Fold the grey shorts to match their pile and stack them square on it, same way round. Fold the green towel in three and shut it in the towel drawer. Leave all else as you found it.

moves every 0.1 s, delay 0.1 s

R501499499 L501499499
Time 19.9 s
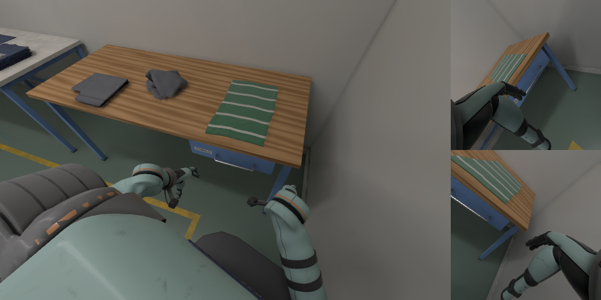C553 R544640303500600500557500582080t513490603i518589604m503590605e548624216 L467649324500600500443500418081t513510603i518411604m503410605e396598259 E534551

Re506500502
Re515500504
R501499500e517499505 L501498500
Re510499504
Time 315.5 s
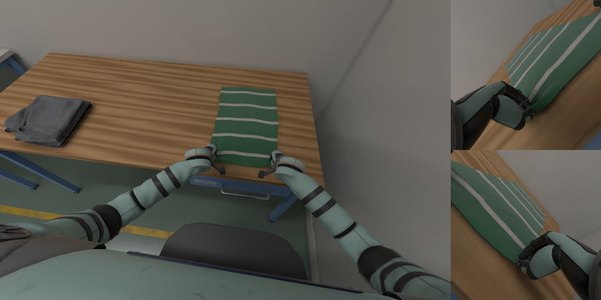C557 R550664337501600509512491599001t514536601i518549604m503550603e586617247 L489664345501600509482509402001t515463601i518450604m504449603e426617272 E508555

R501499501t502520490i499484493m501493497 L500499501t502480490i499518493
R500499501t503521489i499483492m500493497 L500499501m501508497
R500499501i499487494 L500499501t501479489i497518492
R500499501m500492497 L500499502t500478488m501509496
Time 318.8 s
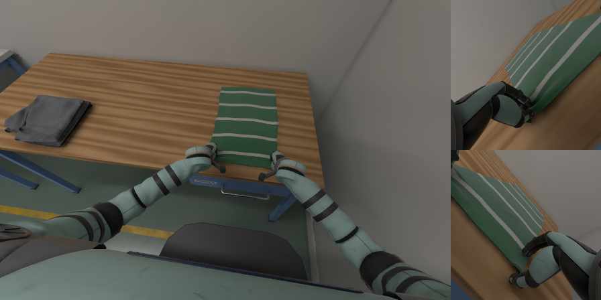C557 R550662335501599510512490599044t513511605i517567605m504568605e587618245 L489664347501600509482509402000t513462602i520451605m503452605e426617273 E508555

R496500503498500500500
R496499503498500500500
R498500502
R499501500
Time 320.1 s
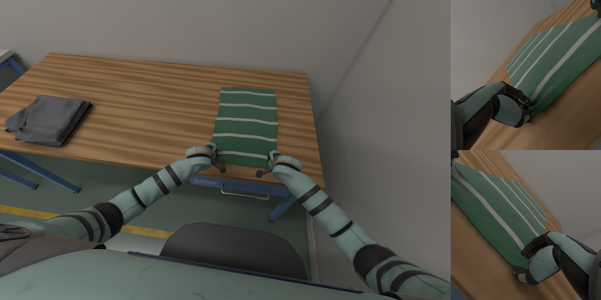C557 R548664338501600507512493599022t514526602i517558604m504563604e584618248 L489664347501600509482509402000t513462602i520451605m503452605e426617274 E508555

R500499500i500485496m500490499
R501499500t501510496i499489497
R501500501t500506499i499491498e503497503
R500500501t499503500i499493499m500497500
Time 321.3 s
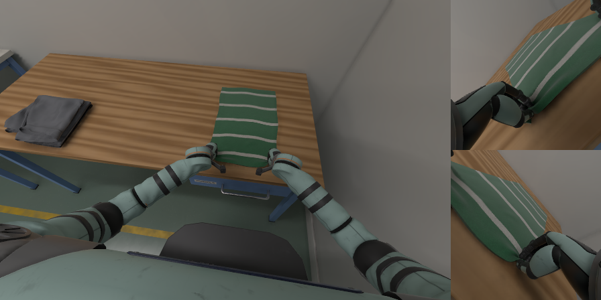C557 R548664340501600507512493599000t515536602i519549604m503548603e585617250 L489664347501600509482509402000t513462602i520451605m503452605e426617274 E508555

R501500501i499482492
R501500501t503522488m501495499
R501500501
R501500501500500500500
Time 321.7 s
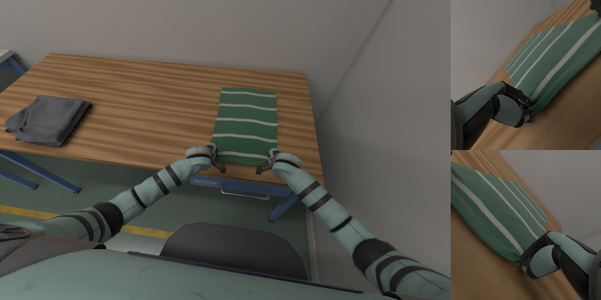C557 R548664340501600507512493599000t513536602i514549604m504545602e585617251 L489664347502600509482509402000t513462602i520451605m503452605e426617274 E508555

R501500500t503523488i503481492
hold
Rm500495498
Rt504524487i502480491
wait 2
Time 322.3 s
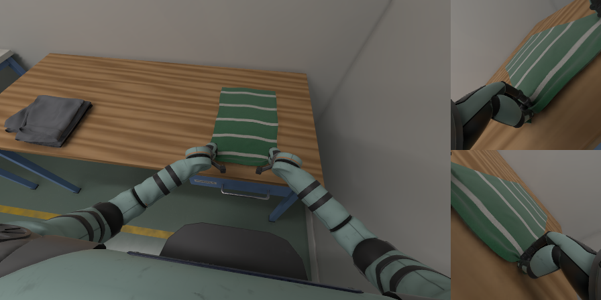C557 R548664341501600507511493599000t514536602i515549605m504545603e585617251 L489664347502600509482509402000t513462602i520451605m503452605e426617274 E508555

Rm500495498
Rt501524487
L500498499
R500497497 L499495497
R500493494t501525486 L499493496
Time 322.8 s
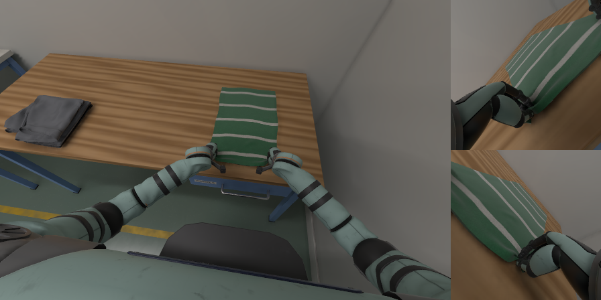C557 R548664341501600507512493599000t517536602i520548605m503542602e585617251 L489664347501600509482509402000t513462602i520451605m503452605e426617274 E508555

R500490493501500500500i497479490 L499490495
R500489492m501496498 L499489494
R500488492501500500500t501524486 L499489494e496499499
R500487492i499478490 L498488493e495499499
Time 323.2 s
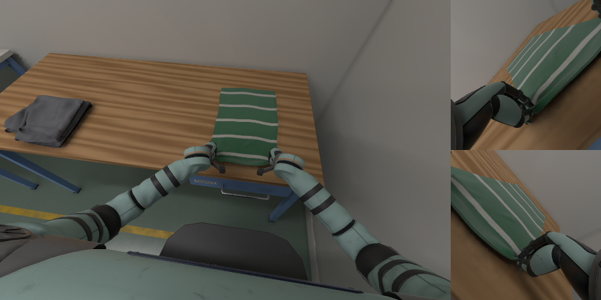C557 R548661338501600508512492599000t515538602i517549605m503542602e586617248 L489660345501600509482509402000t513462602i520451605m503452605e425617272 E508555

R500487491 L498487493
R500486490 L499487492
R500485490t502525486 L499485491
R499485489 L498484490
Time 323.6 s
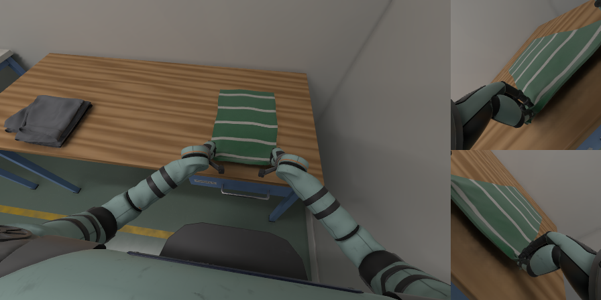C557 R548656335500600509512491599000t515537602i518549605m504542602e586618245 L488656342502600509482509402000t513462602i520451605m503452605e423617270 E508555

R499484488 L498484489
R499483487m500496498 L498483489
R499483488i499477489e502501495 L498483489
R498482489 L498482490
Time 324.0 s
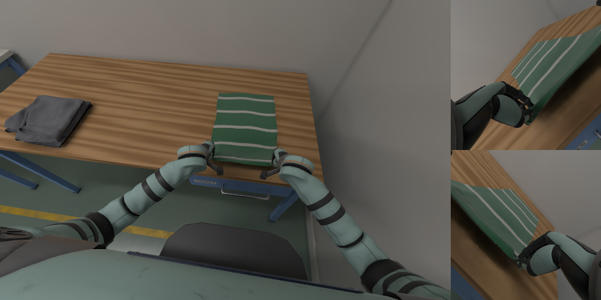C557 R548648329500600509512491599000t515538603i518549606m504542602e586619241 L487648338502600509482509402000t513462602i520451605m503452605e423618267 E508555

R499482490 L498481491
R499481491i499477489 L498481492e500500499
R499481493 L499481493499500500500
R499480494499500499500 L499480495
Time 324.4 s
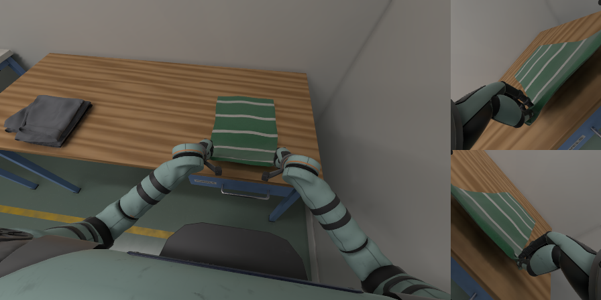C557 R547641325500600509512491599000t515538603i517549606m504542602e586619240 L486641334502600509482509402000t513462602i520451605m503452605e423619266 E508555

R499479494498500500500 L499480495498500501500
R499479495498500500500 L499479495
R500478495498500500500 L500478495499500501500
R500477495498500500500 L499477496498500501500
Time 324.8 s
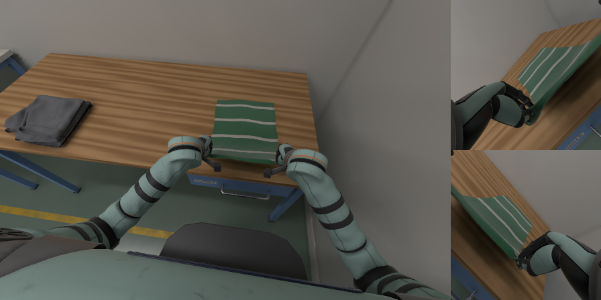C557 R547632323500600507511493599000t515538603i518549606m504542602e582620241 L486632332501600507481507402000t513462602i520451605m503452605e426619266 E508555

R499477496e488501510 L499476496498500500500
R499478497498500500500e488500511 L500478497e514501506
R500486498 L500486498499500501500e509499505
hold
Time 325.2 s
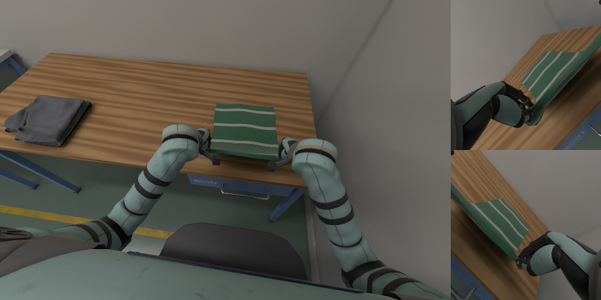C557 R547622321500600504511496599000t515538603i518549606m504542602e577621244 L486622331501600504481504402000t513462602i520451605m503452605e433620267 E508555

R500498499
hold
hold
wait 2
R500500499 L500499499
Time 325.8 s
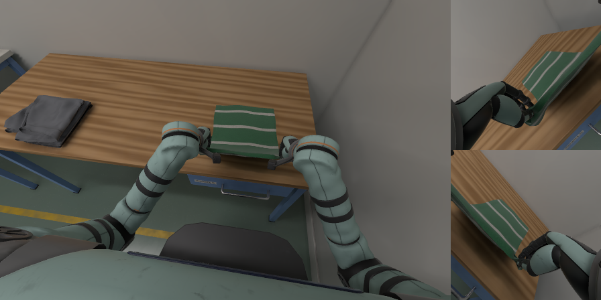C557 R547621321500600503511497599000t515538603i518549606m504542602e576621245 L486621330500600504481504402000t513462602i520451605m503452605e434620268 E508555

R500504499e500506500 L500504499e500506500
R500511499e499514501 L500512499e500514500
R500519499e500521501 L499519499e500521500
R500524500e507521502 L499523500e499523500
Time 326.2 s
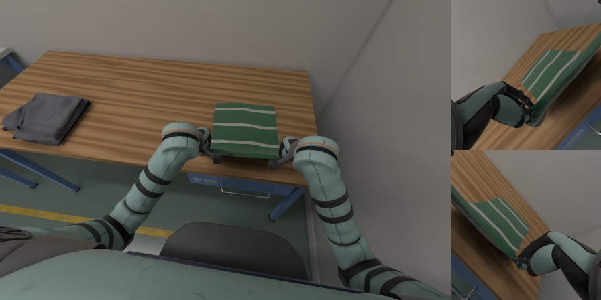C557 R547622320500600503511497599000t515538603i518549606m504542602e576620244 L486622329500600504481504402000t513462602i520451605m503452605e433619267 E508555

R500524499e508521502 L500523500e499523500
R500520499e503522502 L500521499500500500500e500522500
R500518499500500500500e499522502 L500519498e501522501
R500516499e498522503 L500516498e502522502
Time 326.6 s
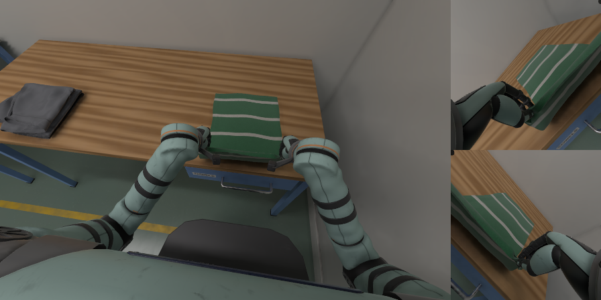C559 R546623317500600503511497599000t515538603i518549606m504542602e578619241 L485623326500600503481503402000t513462602i520451605m503452605e432619263 E508555

R500512499e501521506 L500512499e506522503
R500505499e501515508 L499505499e507518503
hold
L500498499
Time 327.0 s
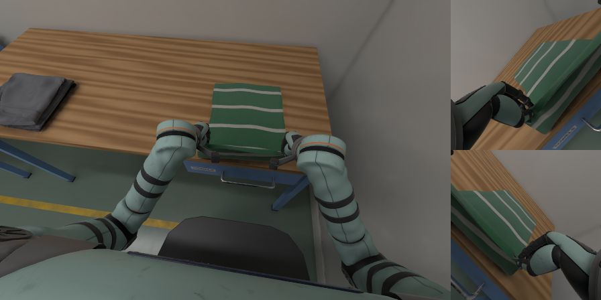C561 R546619313500600503512497599000t515538603i518549606m504542602e577619239 L485619322500600503481503402000t513462602i520451605m503452605e434620261 E508555

hold
hold
hold
hold
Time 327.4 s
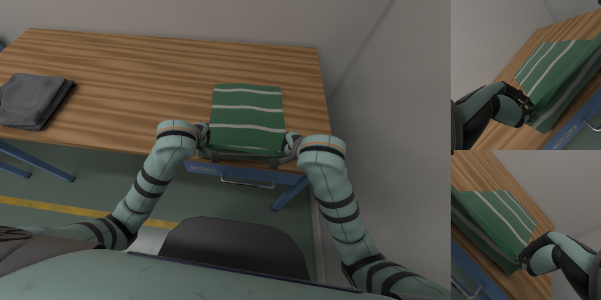C561 R546619314500600503512497599000t515538603i518549606m504542602e577620240 L485619323500600504481503402000t513462602i520451605m503452605e434620261 E508555

B505500500
B518500500
B534500500
B544500500
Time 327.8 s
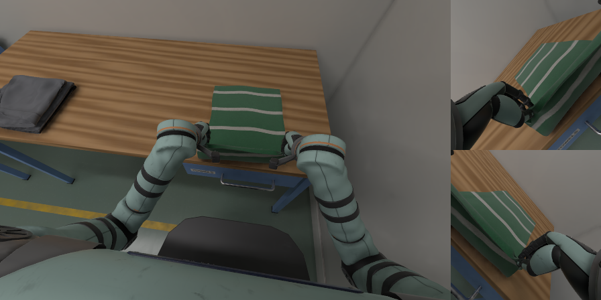C560 R546619315500600504512496599000t515538603i518549606m504542602e578620242 L485619324500600504481504402000t513462602i520451605m503452605e434621263 E508555

B547500500
R501500502500500500500 B543500500
B531500500
B514500500
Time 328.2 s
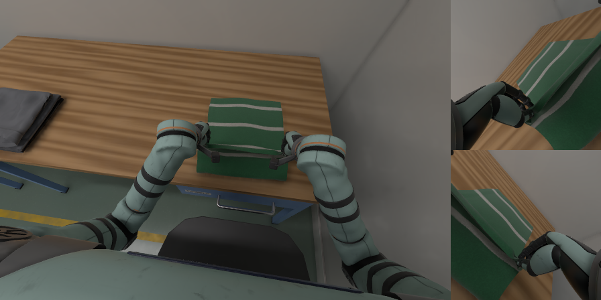C561 R546620313500600503512498599000t515538603i518549606m504542602e577620235 L485620322500600502481502402000t513462602i520451605m503452605e433620256 E508555

hold
hold
hold
hold
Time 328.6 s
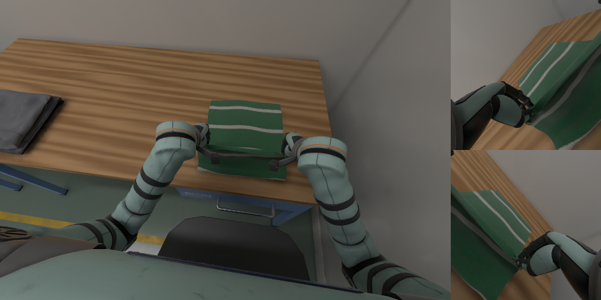C560 R546619314500600504512496599000t515538603i518549606m504542602e578620241 L485619323500600504481504402000t513462602i520451605m503452605e434621262 E508555

hold
hold
hold
hold
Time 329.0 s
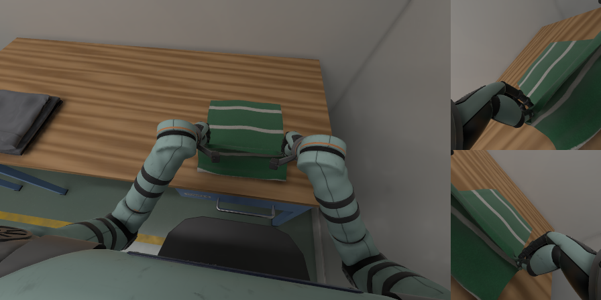C561 R546620313500600503512497599000t515538603i518549606m504542602e577620239 L485620322500600503481503402000t513462602i520451605m503452605e434620260 E508555

hold
hold
R500503506496500500500 L500504504496500501500e502499506
R500506511492499501500 L500508507492499501500e504498510
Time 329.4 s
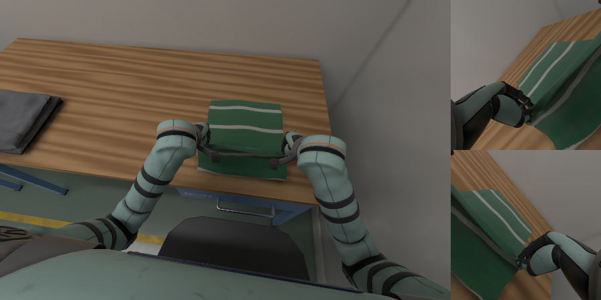C561 R546619314500600504512497599000t515538603i518549606m504542602e578620240 L485619323500600503481503402000t513462602i520451605m503452605e434620261 E508555

R501507512491499501500e499495518 L500509508491499501500e505497511
R501507511491499500500m500496498e506493519 L500509508492499501500e505497512
R501507511492499500500e502494518 L501509507492499501500e504496512
R501507511492499501500e497495516 L501508507491499501500e504496512
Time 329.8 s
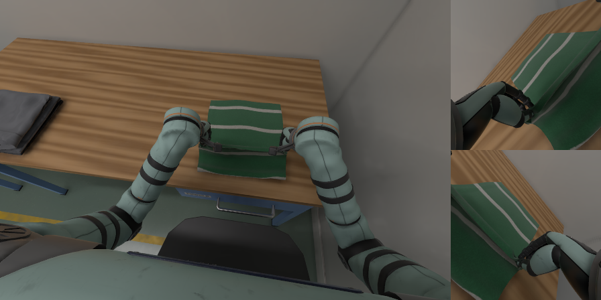C561 R546624319499599488510512599000t515537603i518549606m504542602e577618247 L485625326498599489483489402000t513463602i520451605m503453605e436619266 E508555

R501506510491499501500t502526485e501493517 L500507507491499501500e504495513
R501506510491499500500e507490519 L500508506492499502500e503495512
R501507510492499500500e504491517 L500508506492499502500e503495513
R501507510492499501500e499493515 L500507506491499501500e502494513
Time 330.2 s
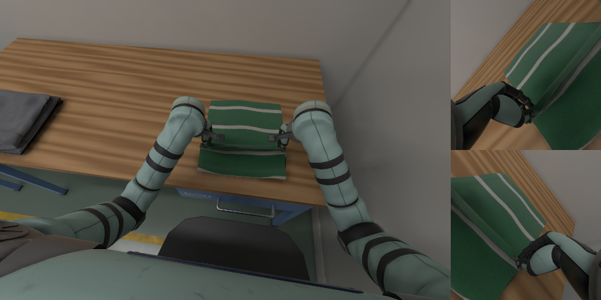C561 R546627323498597476509524597000t515537603i518549606m504541602e577615255 L485628329496597477485477404000t512463602i520451605m503453605e438617271 E508555

R501507509492499501500m500496498 L500506506492499501500m501510495e501494513
R501506508493500501500 L501506506493499501500e500494513
R501507508493500500500 L501506505493499501500e499494513
R501507508493499500500e504491514 L501505505494500500500e498493513
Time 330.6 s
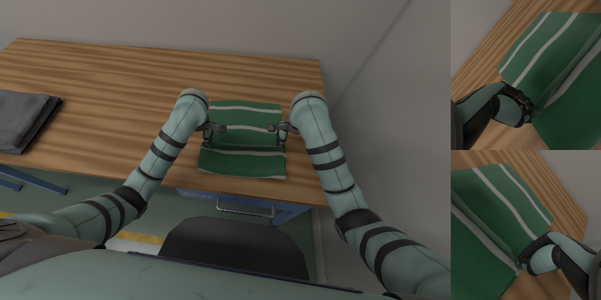C561 R547631327497593463507537593000t515537603i517549606m503541602e576612261 L486632332494593463487463408000t512463602i520451605m503453604e439615277 E508555

R501506508494499500500e507489514 L500506505494500500500t504476486e498493512
R501506507494500501500e505490513 L500506505493500501500e500492512
R502507507493500501500 L501505505493500501500e503493512
R501507507493500501500 L501504505493499501500e504494510
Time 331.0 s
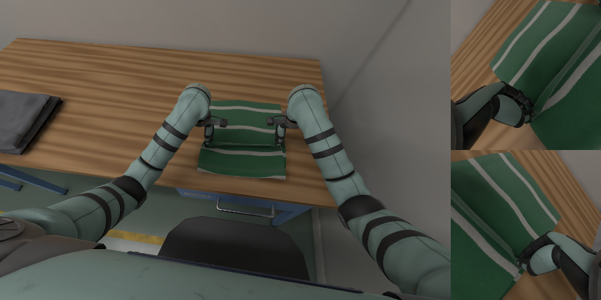C561 R548635331497588453506547588000t515537603i517549606m503541602e578608267 L486636334493588453488453413000t512463602i520451605m503453604e439612282 E508555

R500506506494500500500 L501504504493499501500e503493511
R501505505494499500500 L500504503494500501500i496521490e501492511
R501503503 L500501502497500500500
R500500500 L500499500
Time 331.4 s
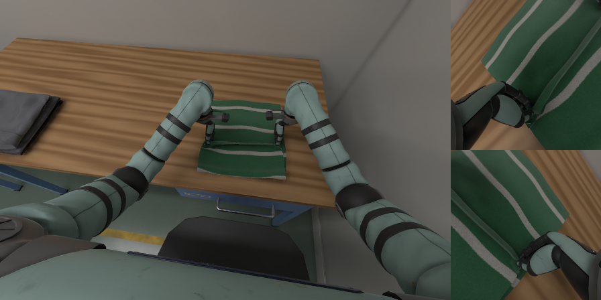C561 R548638334497583444505556583000t515537603i517549606m503541602e576605271 L486638336492583445489444418000t512463602i520452605m503453604e440609286 E508555

Lt504475486
hold
hold
R502499500 L501500501
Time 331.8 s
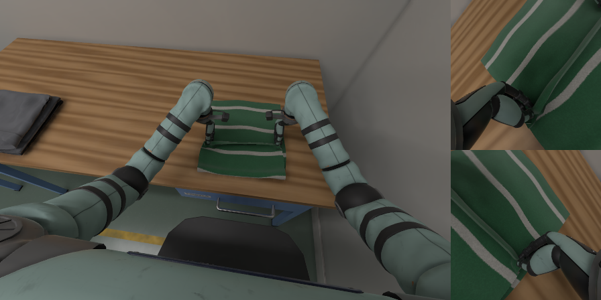C561 R548638334497583444505556583000t515537603i517549606m503541602e576604272 L486638336493583445489444418000t512463602i520452605m503453604e440609287 E508555

R504500501 L503500502
Rt501519490i499482492m500499499 L503499501t503482491i497516493m501507497
R501499500t499504498i500492497m500504502 L501499500t501496499i497506498m500501500
Rt498491501i500502499m500510503 Lt500508502i497498500m500496501
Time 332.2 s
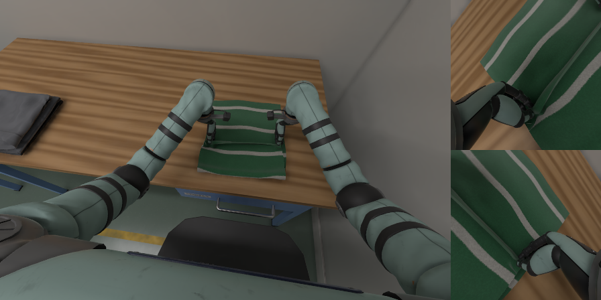C561 R549639334497583444505556583000t515537603i518548605m503542602e576604272 L487638337493583445489444418000t513464603i521452605m504453605e441608287 E508555

Rt497489502i499504500m500510503 Lt500510502i497497500m500495501
Rt497489502m500510503 Lt501510502i498497500m500496500
Rt499494501m500504501 L500498500
Rt500499500m500501500 Lt500501500i500499500
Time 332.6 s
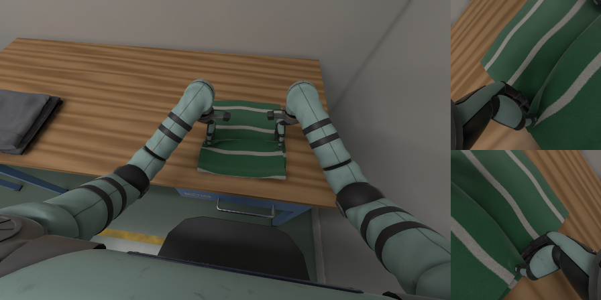C561 R549639334497583444505556583010t513528605i518551605m503551605e576604272 L487639337493583445489444418010t513472605i518449605m503449606e441608287 E508555

R500498500t500499500i500502500m500500499 Lt500501500i501498500m500499500
Rt500498500i500503500m500501500 Lt500501500i501498500m500498500
Ri500502500m500502500 Lt500502500
hold
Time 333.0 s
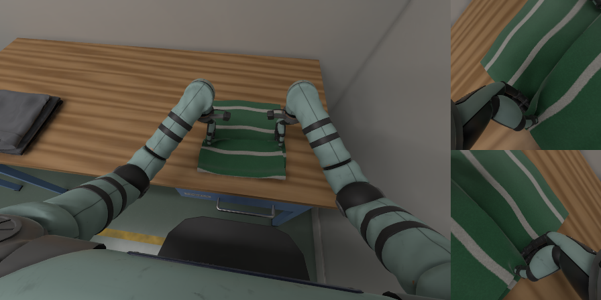C561 R549639335497583444505556583016t512525605i518554605m503554605e576604272 L487638337493583445489444418016t513475605i518447606m503447605e441608288 E508555

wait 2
Rt500498500i500502500m500502500 Lt500501500i500498500m500498500
R500499500t500497500i500503500m500503500 L500499500t500503500i500497500m500497500
R500498501 L500499501
R500498502501500500500 L500498502501500500500
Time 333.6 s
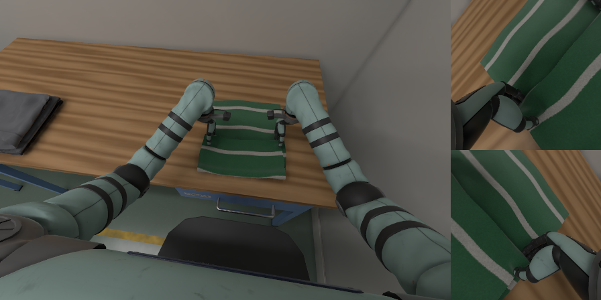C561 R549639335497583444505556583021t512522605i518556605m503556605e576604272 L487639337493583445489444418020t513477605i518444606m503444605e441608288 E508555

R500499503502500500500i500501500 L500498503502500500500i500499500m500499500
R501499505503500500500 L501498505503500499500
R501499507503500500500 L501499508503500499500
R501499508503500500500 L501499510503500500500
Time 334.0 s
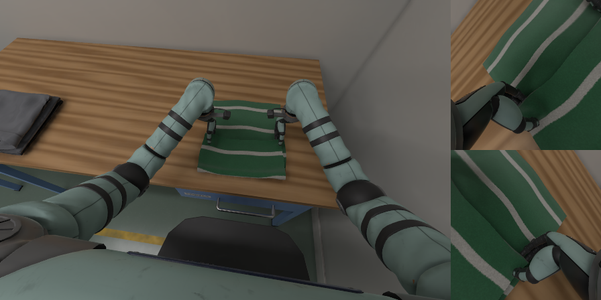C561 R549639337497585447505553585023t512521605i518557605m503557605e576603273 L487639340493585447489447416023t513478605i518443606m503443605e441607288 E508555

R501499510503500500500 L501499511503500500500i500499500
R501499511503500500500 L501499512503500500500
R501499511503500500500 L502499513503500500500
R501498511503500500500 L502498512503500499500
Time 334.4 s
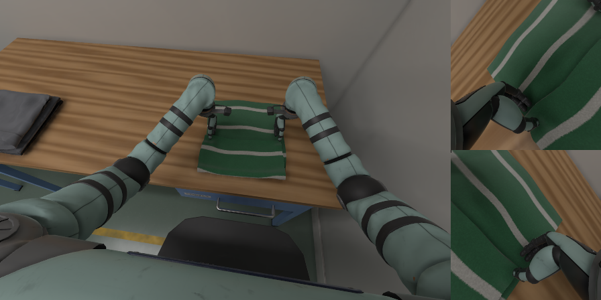C561 R550639342497587450505550587023t512521605i518557605m503557605e576601275 L488639346493587451489450414023t513478605i518442606m503443605e441605291 E508555

R501498510504500500500t501498500i500502500m500502500 L501498512504500499500t500502500i500499500m500498500
R501496509507501499500t501497500i500503500m500503500 L501496512507500499500t500503500i500498500m500497500
R500493509509501499500t500498500i500502500m500502500 L501494511509500499500t500502500i500499500m500498500
R499490509510501500500t500497500i500503500m500503500 L500490511510500499500t500504500i500497500m500497500
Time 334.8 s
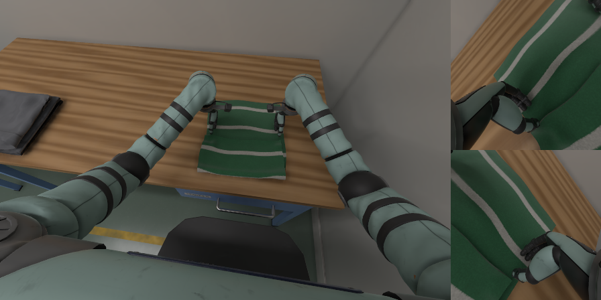C561 R550639348497590457506543590027t513519605i518559605m503559605e577600277 L489639352494590458488457410027t512480605i518441606m503441605e441603293 E508555

R499488509511501500500i500502500m500502500 L500487512511500498500t500501500i500499500m500499500
R500486510511501499500t500496500i500504500m500504500 L500486513511500498500t500504500i500496500m500496500
R500486510510500499500 L501486512510500499500
R500490506506500500500 L501490507506500499500
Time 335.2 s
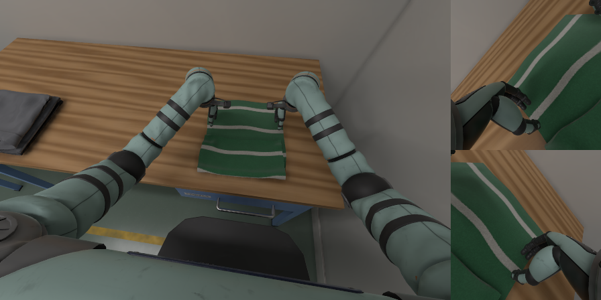C561 R550634353498596472508528596033t513517605i518563605m503563605e579600276 L489634358496596473487472405032t512483605i518438606m503438605e439602294 E508555

hold
hold
hold
R500498515504499499500t500498500i500501500m500501500 L500498516504500500500t500502500i500498500m500498500
R501497532508499499500 L502497533508501499500i500499500m500499500
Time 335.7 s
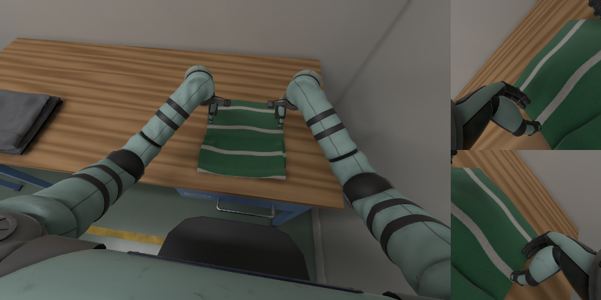C561 R550632354498597476507524597036t513515605i518564605m503564605e579600276 L490632360497597476487476404036t512485605i518436606m503436605e438602295 E508555

R502497535509499500500t500497500i500502500m500502500 L502497537509502499500t500503500i500497500m500498500
R502497532510498500500t500498500 L502498534510503499500t500501500i500499500
R502497526510498499500t500497500i500503500m500503500 L502498527510503498500t501502500i500497500m500497500
R502497521510499499500t500498500 L502497521510502498500m500498500
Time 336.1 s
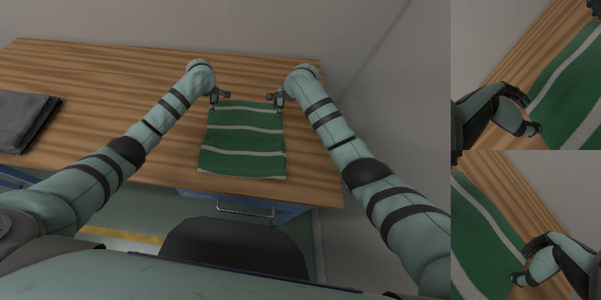C561 R551632369499599487505513599040t512513605i518565605m503566605e577593282 L491632375498599488484488402040t512487605i518434606m503434605e440595301 E508555

R501499517507500500500 L502499517507501499500
R501502514504500500500 L502502514504501499500
R502506512503500500500 L502506512
R501507511 L502507510502501499500
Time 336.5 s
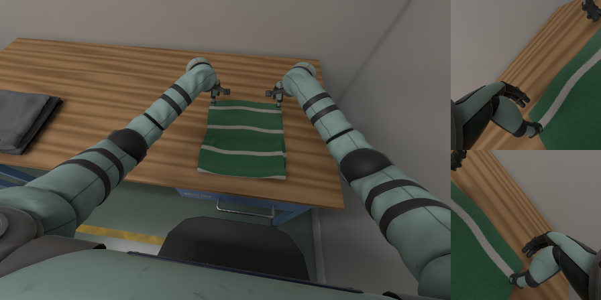C561 R552633378500600497505503600044t512511605i518568605m503568605e575590286 L492633384499600497481497402043t513488605i518432606m503432605e442592304 E508555

R501508507502500500500 L501508507
R500507504 L500507504502501500500
R500507501 L500507501
R500506499501500500500 L500507499
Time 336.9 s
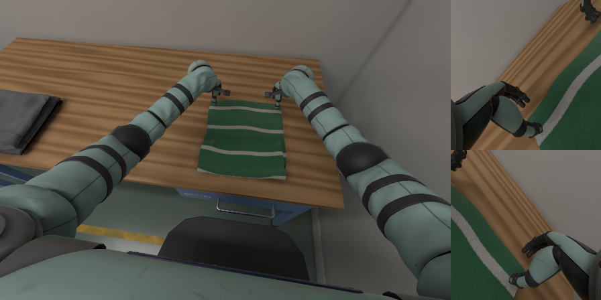C561 R552637382500600499505501600044t512511605i518568605m503568605e572587288 L492637388500600500480500402043t513488605i518432606m503432605e444591304 E508555

R500505498 L500506498
R500506498 L500506498
R500506498 L500506499
R500505498 L500505499
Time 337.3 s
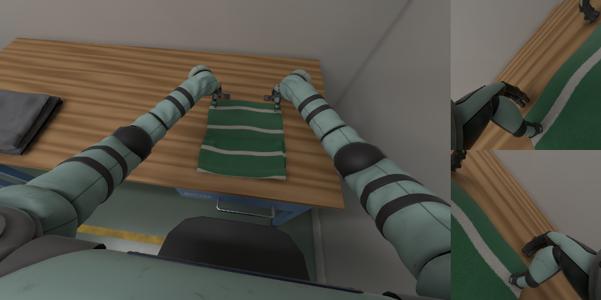C561 R553641382500600500505500600044t512511605i518568605m503568605e571587288 L492641388500600500480500402043t513488605i518432606m503432605e445591304 E508555

hold
R500501498
L500501499t500501500
Rt501499500
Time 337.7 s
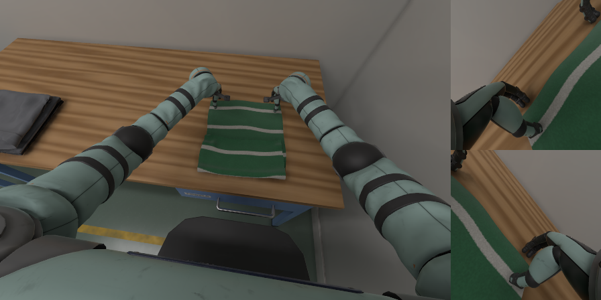C561 R553642383500600500505500600044t512511605i518568605m503568605e571587289 L492642389500600500480500402043t513488605i518432606m503432605e446591305 E508555

Rt501502500i500498500m500498500 Lt500499500i500502500m500502500
R500501498t501506499i500496499 L499501498t500494499i499504499
R500501497t501502500i500498500m500498500 L499501497t500498500i500502500m500502500
R500501497t501505500i500497500m500498500 L499500497t501495500i500503500m500502500
R500501497t501514498i499492499m500495499 L499500498t501486498i500509499m500505499
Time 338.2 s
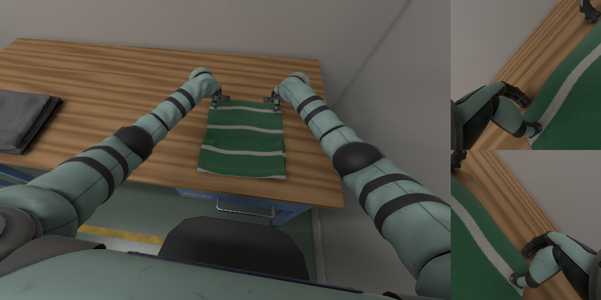C561 R553642383500600500505500600040t512513604i518565605m503566605e571587289 L492642388500600500480500402039t512486604i518435605m503434605e446591305 E508555

R500501497t501504500i500496500m500495500 L499501497t500497500i500504500m500504500
R500501497t501509499i500494499m500496499 Lt501490498i500507499m500505499
R500501497t502519495i500488497m501492498 L500500498t502480494i499513497m500508498
R500501497t503529490i499481494m501489497 L500500497t503471489i499520494m501511497
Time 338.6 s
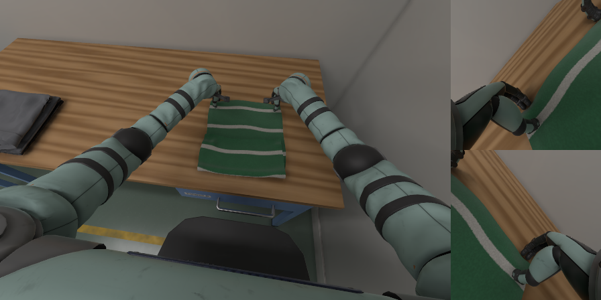C561 R552642382500600500505500600028t512520604i518560605m503561605e572588288 L492642388500600500480500402028t513480604i518441605m503439605e445592304 E508555

R500501497t503527490i499483495m500490497 L499500497t503475490m501510497
R500499497i500488496m500491498 L499499497t502483493i500512495m500508498
R500498496t502517493i500487496 L499498496i500513495m500506499
R500499496t502517492i500486495m500493499 Lt502484493i499514495m500506499
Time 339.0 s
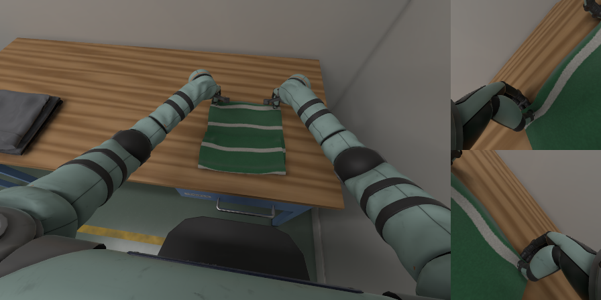C561 R552643381500600500505500600003t514535600i517550603m503552603e572590286 L492643386500600500480500402002t514464600i517450603m504449602e444593303 E508555

R500499496t502518491i499485494m500493498 L499499497t501483492i499516494m500507498
Rt502519491i499483494m500492498 L499499497t501482491i499517493m500507498
R501500497t502520490i499483493 L500499497t502481491i500518493m500508498
R501500496t502521489i499482493m501493497 L500499497t502481490
